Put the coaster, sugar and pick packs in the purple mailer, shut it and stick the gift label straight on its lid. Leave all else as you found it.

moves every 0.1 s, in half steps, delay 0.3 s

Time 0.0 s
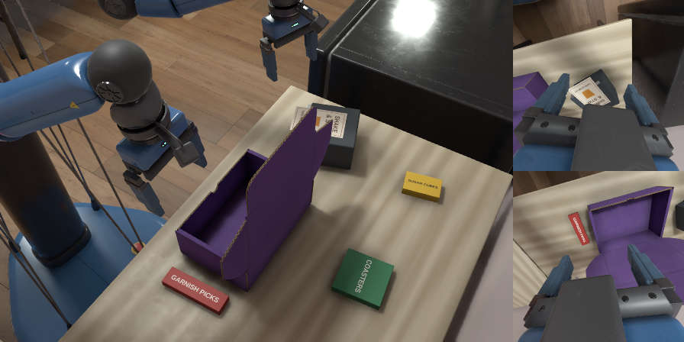C551 R471660372516599503556489582094e388630384 L519681469511599498583492556094e434639475

hold
R493502504501506499500 L500500500500508497500
R478508509502514496500 L501500499503520494500
R461516516503522494500 L501498499505534490500
R447522521505530493500 L501496499505548487500
R436528525505538493500 L500498500508556488500
R428532528506542492500 L501498499509556489500
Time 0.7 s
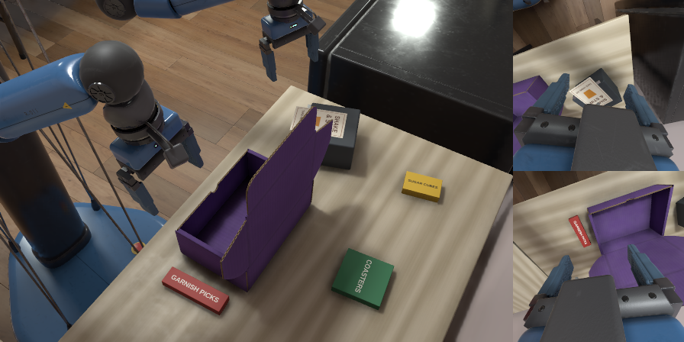C551 R467662374519598502564486576094e382633386 L520681469515599498590487543094e433639475

R426534529507544493500 L500498497510558491500
R426536529509544495500 L500500497510558493500
R425538527511544498500 L500502497510558496500
R424538529511544501500 L501500499510560496500
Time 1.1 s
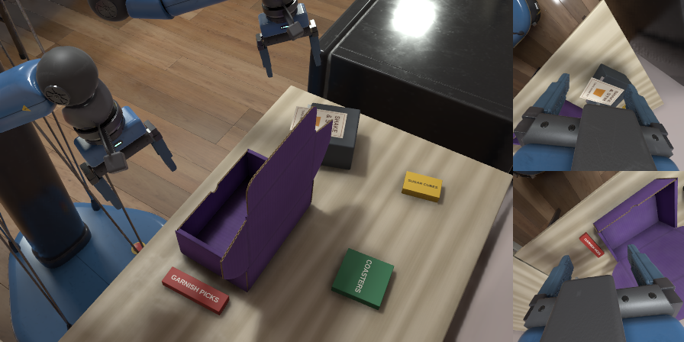C551 R452668380525597500583479552094e363640390 L520681469522597496598478500094e429640475

R424536529511542501500 L500500497509560498500
R424536529511542503500 L499500499508560500500
R424538529511544506500 L497498500507560502500
R424538529512544508500 L497498500506560503500
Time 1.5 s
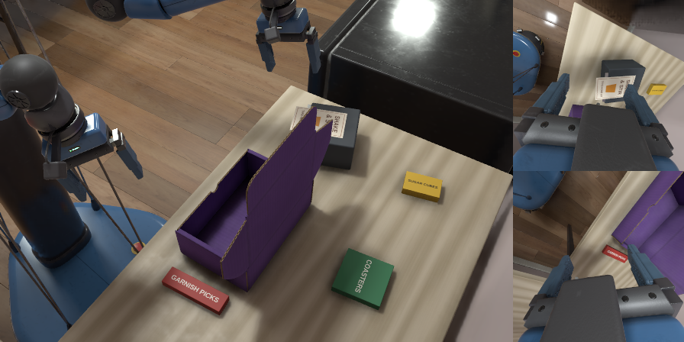C551 R435677386526597499595475519094e343642393 L520681468522597493586477455094e429640476

R422536527511542509500 L497500500503560506500
R424536526511542512500 L496500498498560507500
R431532525509540513500 L496500498495556507500
R439528522506534513500 L497500500494554508500
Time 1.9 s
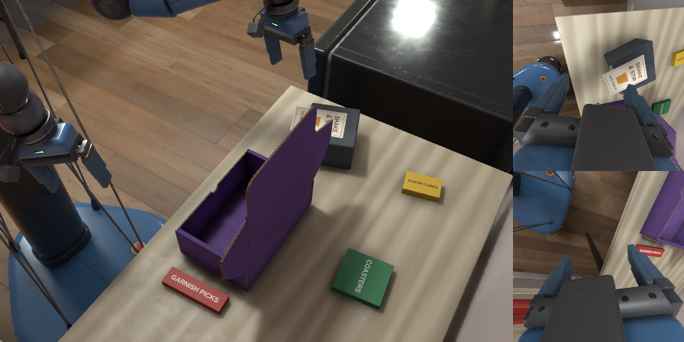C551 R417685393521598500597480485094e326640393 L519681468515598488557481420094e432640476

R451522517505526512500 L497498500494544508500
R467516511502518509500 L497500500495530507500
R481508506501510504500 L497500500496518504500
hold
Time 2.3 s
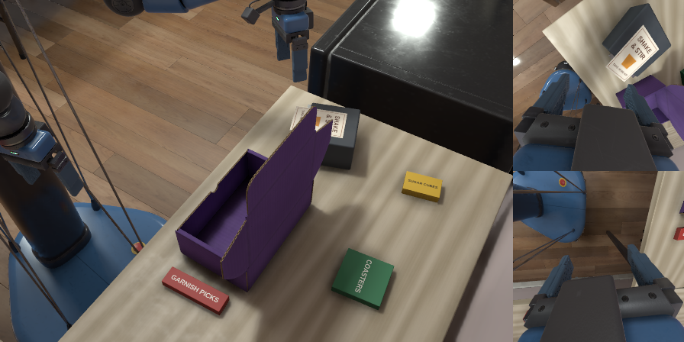C551 R404691398512599501591490459094e318638391 L519681468503598480523480405094e438638477

R499500501
hold
hold
B502503499
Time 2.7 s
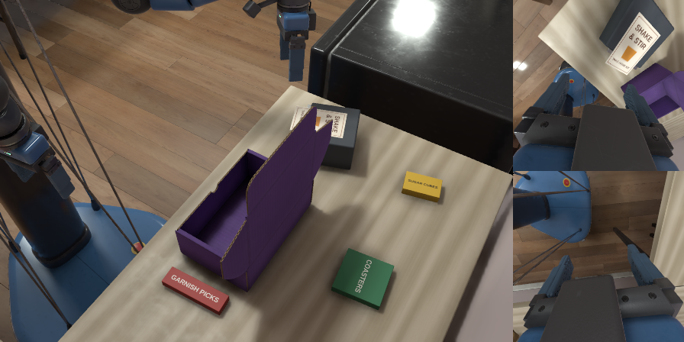C551 R402693399510600501589491455094e316638390 L518681468500598478515478404094e440637478

B507509496
B514518493
B521527489
B527534486
B531540484
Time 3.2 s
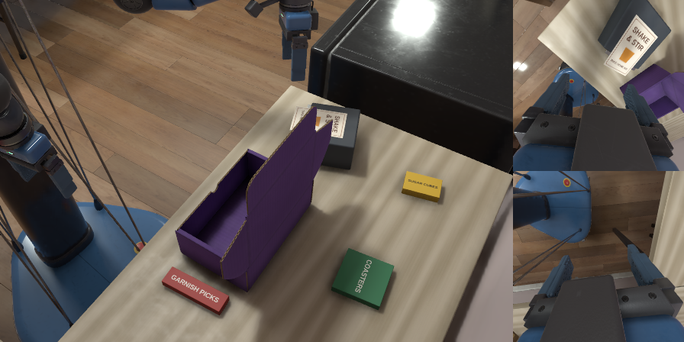C551 R405692399511599501588491454094e320638392 L522680467500598478514478403094e445637478

B535545482
B537548480
B538549479
B538548480
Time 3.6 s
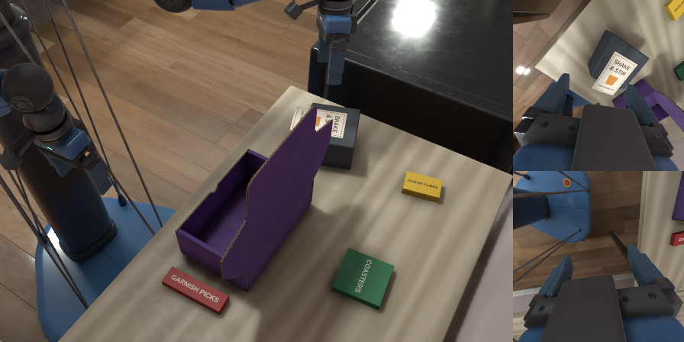C551 R425693402510599500586491450094e339638398 L546681464498598478510478403094e468637478

B537547481
B535544482
B530539484
B525532486
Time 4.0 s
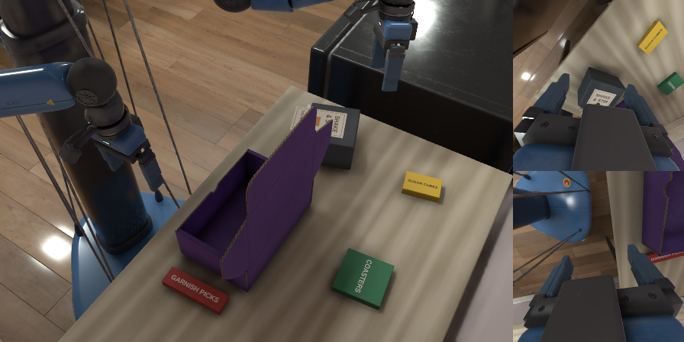C551 R449693404510600499583491445094e363638406 L573681458497598478503478402094e497637477

B519525489
B513517493
B507509497
hold
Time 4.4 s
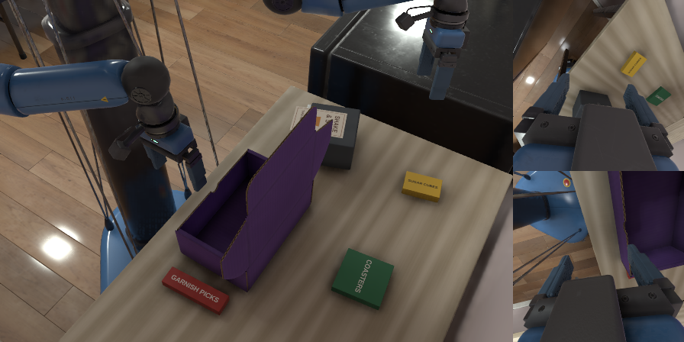C551 R467693404509600499580492441094e380638410 L593682453495598478499478402094e517637476

hold
hold
hold
hold
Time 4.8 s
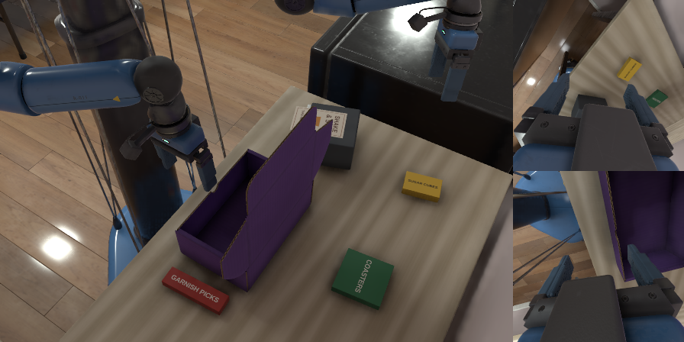C551 R468693404510600499580492441094e383638410 L595681452496598478499478402094e519637475

R504500499500502500460 L503502497500502500500
R505500490500508497460 L493506480500512494500
R502500479502516496460 L479510459501524486500
R502500469500526494463 L469514436500536479500
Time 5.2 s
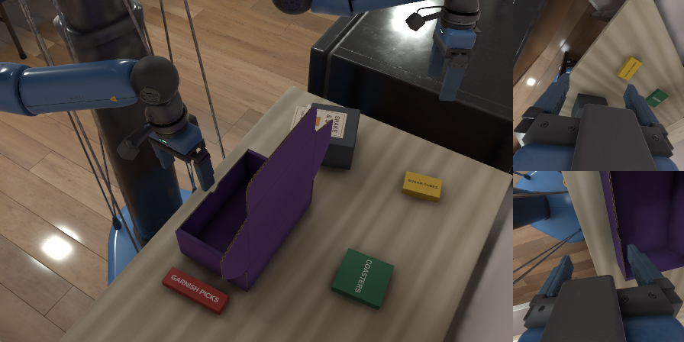C551 R468693404510599499580491440094e383638410 L595681452496598478498478402094e519637475

R503500459502534493500 L463516420501546475500
R508500452503540492500 L458520412501552475500
R512500448503544494500 L458522409501554477500
R512500448504544496500 L459524407501556477500
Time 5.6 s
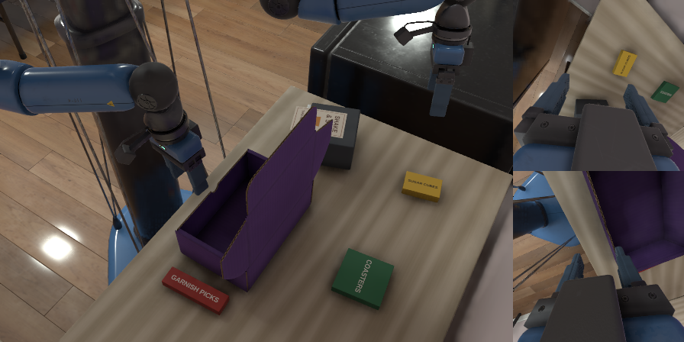C551 R469693398514599498567489426054e383637414 L589684439505598479469481407094e511640473

R511498447504544496500 L458524406501558480500
R511498447504546499500 L454524407501558486500
R508498447506544500500 L454522407499558487500
R508500447506544500500 L454522407498560489500
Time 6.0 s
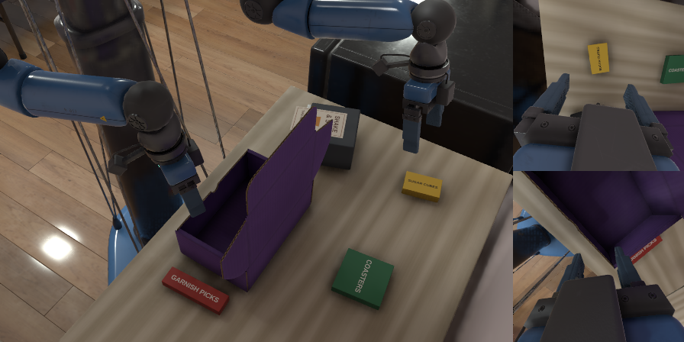C551 R472693386517598496537490408050e387639417 L579689418511597477430491429094e504641472

R508504449507544502500 L454522407499560490500
R507512451507544505500 L454522407497560494500
R504518451507544505500 L454522407494560497500
R501526450505544506500 L454522410493560498500
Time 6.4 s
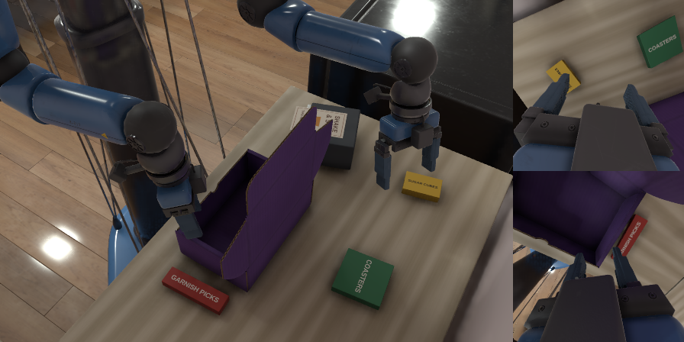C551 R473693374515599496504495400047e396640417 L568695398509596472406499467094e504640468

R498530453505542509500 L455520411490558501500
R495530459505536509500 L457518417489556502500
R496526466504530507500 L463518426487550504500
R499526472501524507500 L470514443488538505500
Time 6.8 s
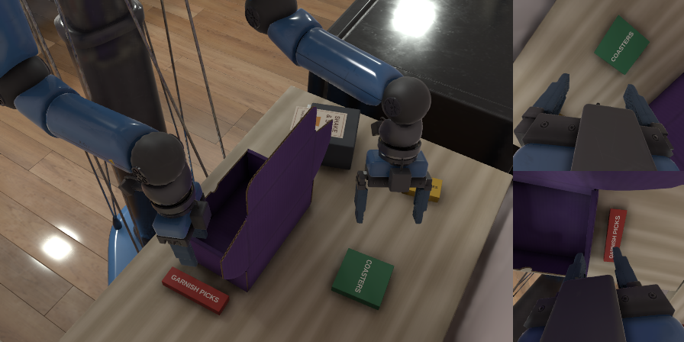C551 R474698364510599497474499403047e402641414 L559699380498595467400500507094e508639461

R504528475498518504500 L482510459493526504500
R509526481497512503500 L497508476497514503500
hold
L507504496
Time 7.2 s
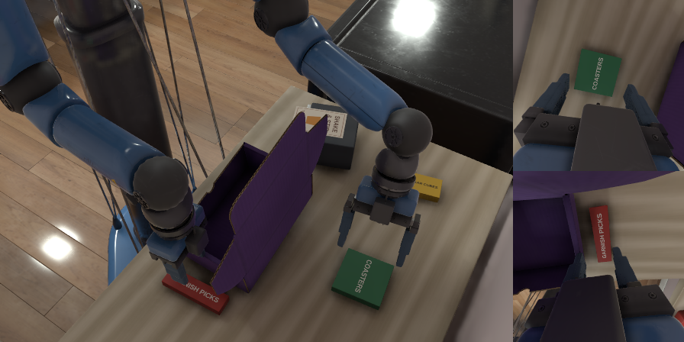C551 R471700359504600501456502410047e409642410 L550702366484591463409500541094e513634451

hold
hold
hold
R494496503 L496496504
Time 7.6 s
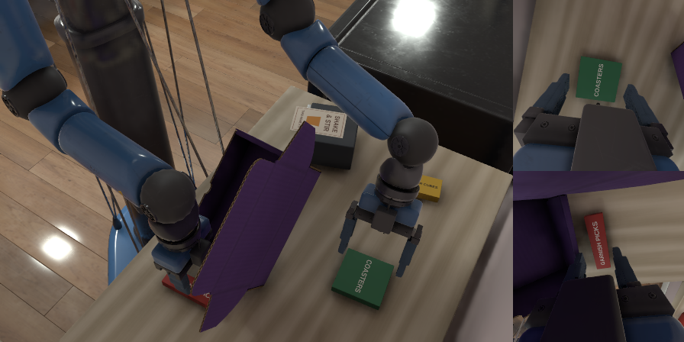C551 R474704356503600500452501412047e410642408 L551703364481591463410500544094e515634449

R494498503 L496498504
R496498501 L496498501
R499498501
L499500501
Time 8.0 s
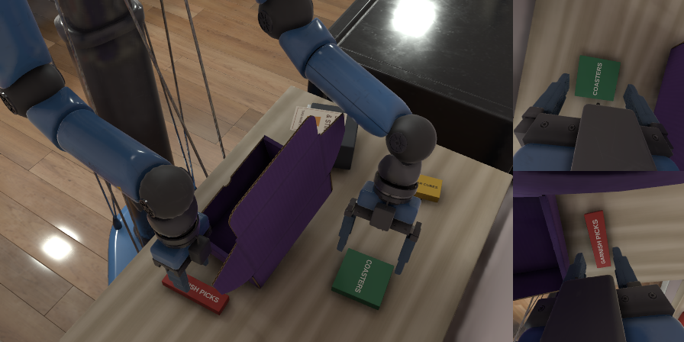C551 R472703357503600499452500412047e410642409 L550702365482591462410500544094e514634449

hold
hold
R499520499 L499518496
R500542497 L499540493497498500500
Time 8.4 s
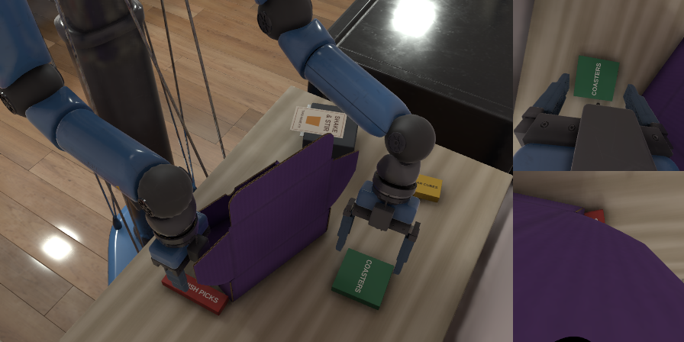C551 R472703357503600499452500412047e409642409 L550702365482591463410500544094e513634450

R502554496499502499500 L499552490
R502558496 L498554489
R502552496 L499544490
R501534499 L499532496
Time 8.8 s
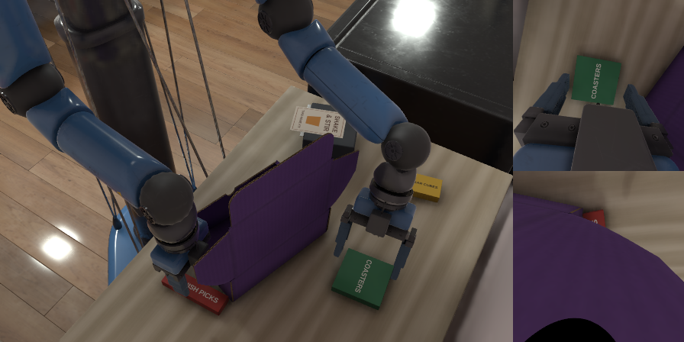C551 R472710357503600499452501412047e409642409 L549710364482590461410500543094e515633448

R500516500 L499516499
hold
R499498501
hold
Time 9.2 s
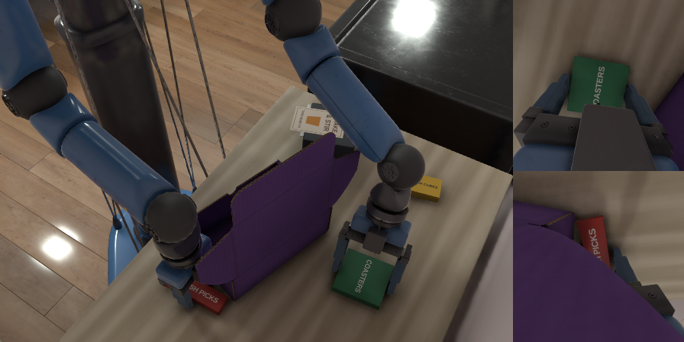C551 R472719356503600498451500413047e411642408 L549718362482590461410500543094e517631444

hold
hold
R501500499 L501500499
R503502497 L503502497
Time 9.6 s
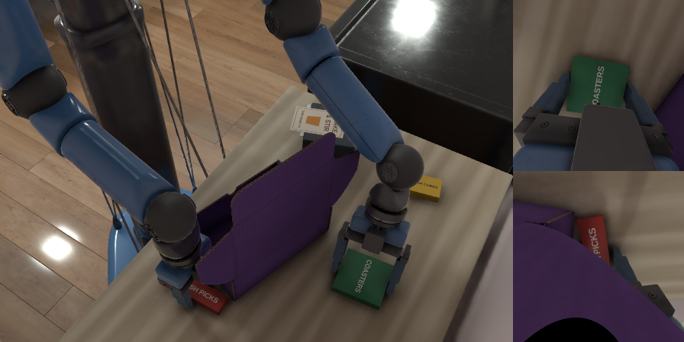C551 R472719357503600498451500413047e411642408 L549717362482590461410500543094e517631444

R504502496 L504502496
L503502497
R501500499
hold
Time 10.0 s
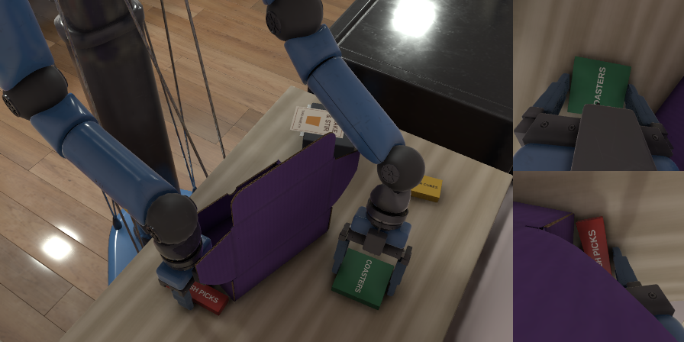C551 R473719356503600498451500413047e411642407 L550718361482590461410500543094e518630443

hold
R500500500500500500483 L500498500500500500492
hold
L500500500
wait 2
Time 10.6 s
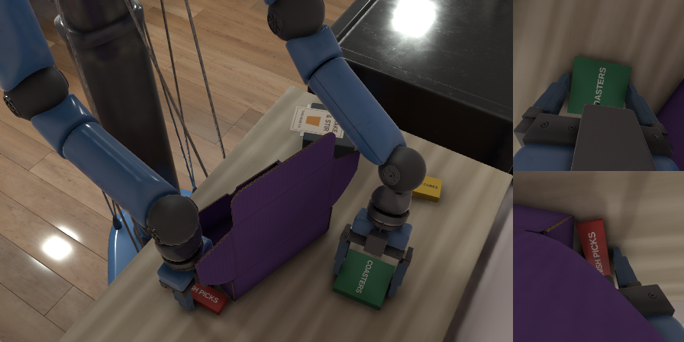C551 R473719356503600498451500413047e412642407 L550718361482590461410500543094e518630442

hold
R500496500 L499496501
R500484500 L500476500
R499472501 L505456506501498499500
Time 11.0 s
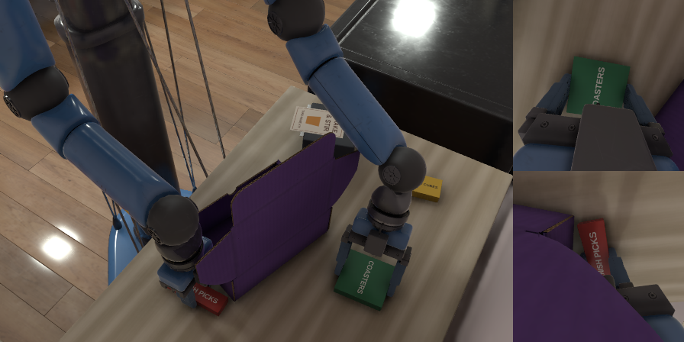C551 R473719356503600498451500413034e412642407 L550718361482590461410500543088e518630442

R496466504497502497500 L524456532506490497500
R488464508493506493500 L545462562509482495500
R475458514489512488500 L560462584509476495500
R465454518487518485500 L562460595512472495500
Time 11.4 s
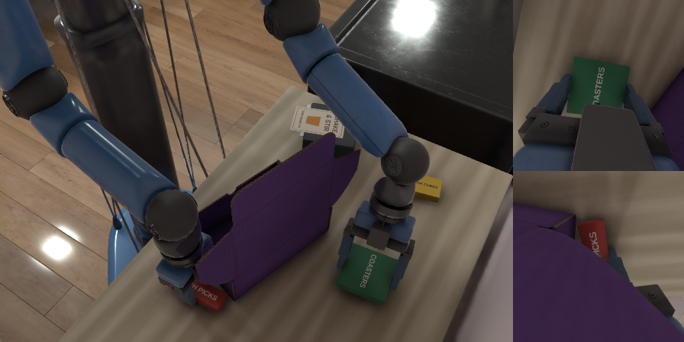C551 R473714356504600497451500413033e410642409 L552711364484591463408500540088e516633447

R458450522489520485500 L554458605510472493500
R455448527495522488500 L539458608507470493500
R460450536504526499500 L509460608507468493500
R467456544510526508500 L481460604505468493500
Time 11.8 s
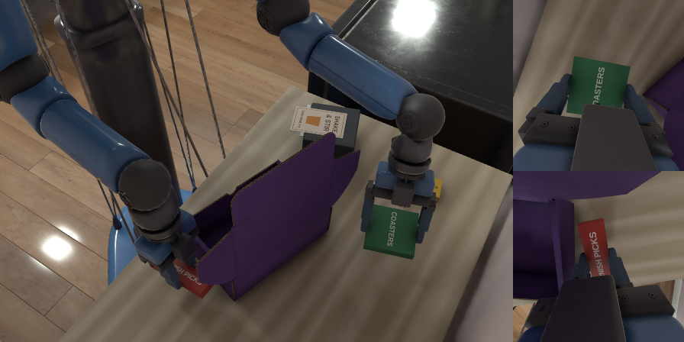C551 R467705359512599489442498418033e401641416 L564703381494594467403502524088e513636456

R475468538514520512500 L447464591502466493500
R482478530515514513500 L420470575500464494500
R489484521511510512500 L403478545499466496500
R492490512508506509500 L396488513496466498500
